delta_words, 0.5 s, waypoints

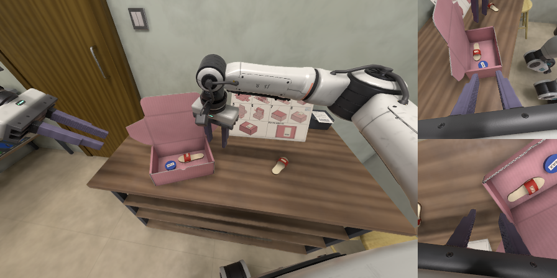R 31 357 373, 9 98 19, -87 -1 49, 49. L -308 268 287, 69 71 16, 23 0 -97, 36. Base. Head -14 43. Camera 1166, 0 68 73, 100 0 0

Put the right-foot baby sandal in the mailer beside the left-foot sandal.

R right 115 down 11 away 5 cw 43 L right 0 tipaway 0 B500500500 E501500
